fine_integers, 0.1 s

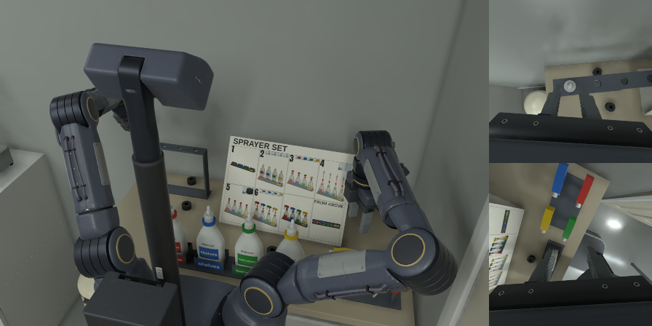R 299 -378 1138, 0 0 -100, -89 -46 0, 52. L 627 363 1104, 49 -9 -87, -18 -98 0, 30. Base. Camera -577 -304 1891, 80 20 -57, 24 -97 -1
29903,-37768,113793,-26850,16283,-10,5214,62737,36256,110389,29789,-2675,7952,2954,0,0,0

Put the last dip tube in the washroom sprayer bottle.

29891,-37767,113794,-26849,16282,-6,5214,63294,36140,109279,29808,-2612,7951,2954,9,8,1
